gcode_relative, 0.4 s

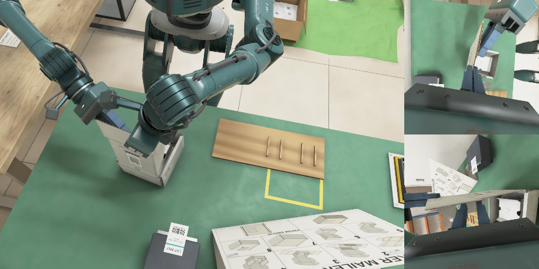R 567 8 215, 40 77 -50, 8 -57 -81, 21. L 595 68 278, -6 -42 -91, -99 15 0, 1. Base. Camera 849 246 829, -47 -9 -88, -23 97 3

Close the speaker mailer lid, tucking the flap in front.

T1 G91 G1 X-7.2 Y-2.7 Z-0.4
T2 G91 G1 X0.0 Y0.0 Z0.0 A0.0 B0.0 C0.0 S0.0
